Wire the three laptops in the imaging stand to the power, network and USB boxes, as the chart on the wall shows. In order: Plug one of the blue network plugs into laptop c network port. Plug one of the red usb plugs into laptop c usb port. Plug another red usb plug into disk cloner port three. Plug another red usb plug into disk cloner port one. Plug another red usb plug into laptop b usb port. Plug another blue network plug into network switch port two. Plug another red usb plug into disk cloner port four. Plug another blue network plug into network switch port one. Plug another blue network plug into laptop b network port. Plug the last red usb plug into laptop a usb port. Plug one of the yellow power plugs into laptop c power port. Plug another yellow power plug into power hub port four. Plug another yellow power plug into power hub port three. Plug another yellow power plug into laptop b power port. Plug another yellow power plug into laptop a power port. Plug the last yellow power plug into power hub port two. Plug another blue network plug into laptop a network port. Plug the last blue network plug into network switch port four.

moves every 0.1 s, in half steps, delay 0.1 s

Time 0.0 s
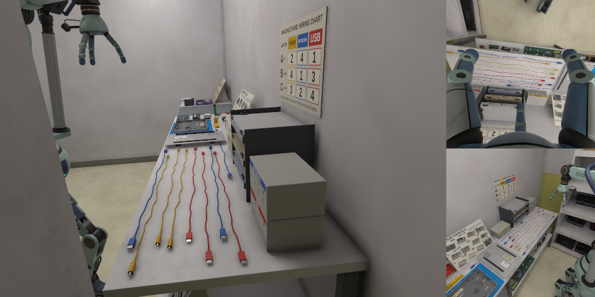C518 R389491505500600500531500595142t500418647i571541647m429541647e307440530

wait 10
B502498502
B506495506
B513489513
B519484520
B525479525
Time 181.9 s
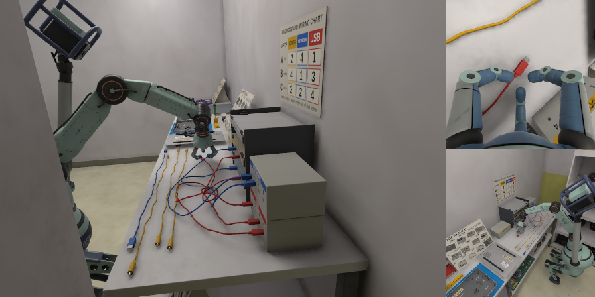C518 R473604552494587549579474556027t500478633i519511632m482511632e401516495

hold
R500486500
R500476500500498500500
R501486498500488500500
R501504498500480500500
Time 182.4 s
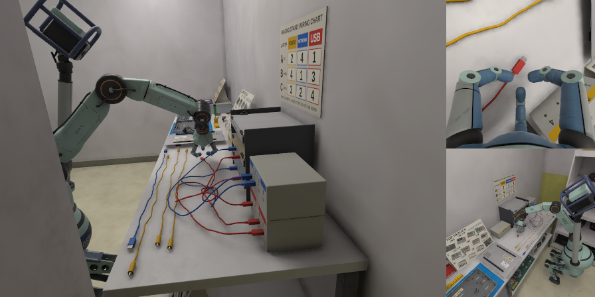C518 R473600552493587549578474557027t500478633i519511632m482511632e401515495

R504512498500478500500
R503510500500478500500
R501510498500480500500
R501510498500482500500
R501508498502486501500
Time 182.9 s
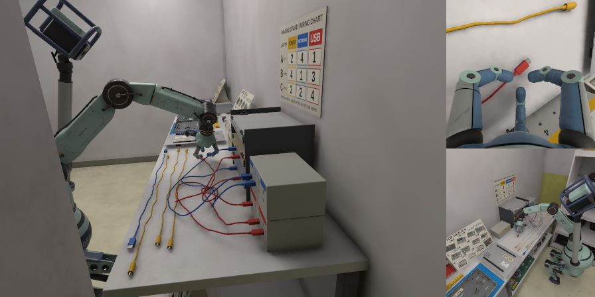C518 R473603551483587547565474571027t500478633i519511632m482511632e405520496

R501508498502488501500
hold
hold
hold
R499502502t500506500i496498500m504498500
R499506504
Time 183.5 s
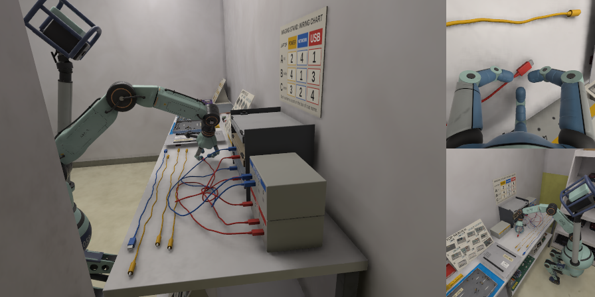C518 R474604551480587546560474575027t500479633i519511632m482511632e408523497

R499508504t500505500i496498500
R499508504t500500499i499499500m501499500
R499508504t500502498i496498498m503498498
R497510503498500499500t500500499i499499499m501499499
R497510503t500503499i496497498m504498498
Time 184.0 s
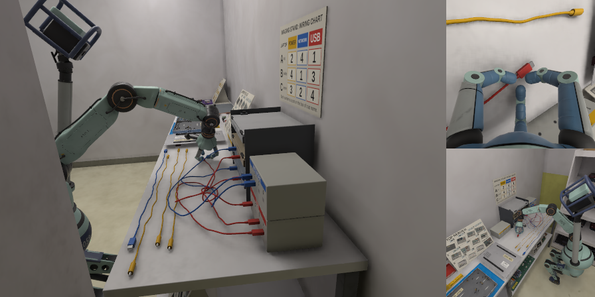C518 R473606552480587546560474576016t500485631i514508632m486508631e408524498

R497508503t500505498i494496496m506496496
R499510502i493496496m507496496
R500510500t500499501i501500501m499500501
R501510498t500496503i504503504m496503504
R501510498i505503504
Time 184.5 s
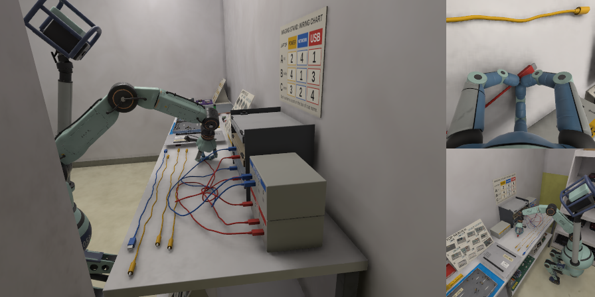C518 R473609553480587545560475576006t500488630i509505629m491505629e408524498

R500508500
hold
Rm499500501
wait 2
R500508500t500504501i496498500m503497500
hold
Rt500504501i496498500m503497500
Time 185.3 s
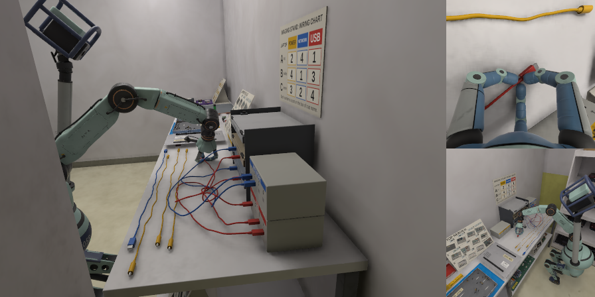C518 R473610552480587545560475576010t500488632i511507632m489507632e409524498

R500508503t500504500i496497500m504498500
Rt500502500m500500501
Rt500499500
R502502501i495498500
R502496501
R500484500i495498500
R500472500i495497499m500500499
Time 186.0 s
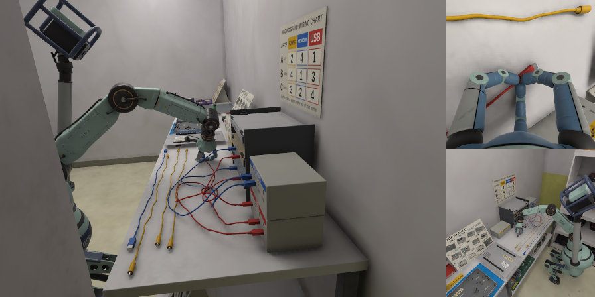C518 R473609553480587545560475576006t500489633i509505633m490505633e409524498

R501466498t500502499i498499498m503498498
R500470497t500505497i497498496m506497496
R501482498t500504498i498499497m505497497
R501494498t500504498m505497497
Rt500504497i497498498m506496496
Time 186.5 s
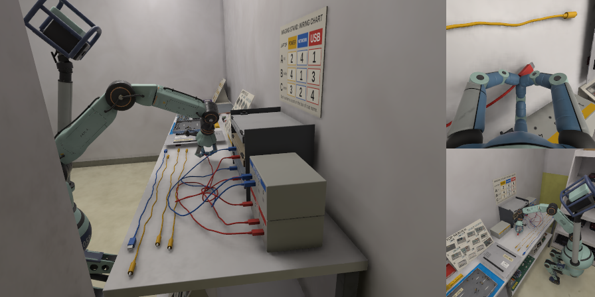C518 R473602552480587545560474576002t500490633i505503631m491506633e407522497

Rt500505497i496498497m507495495
R498498499i495497497
R502490488500504500500
R503478477498510499500
R504470470497518497500
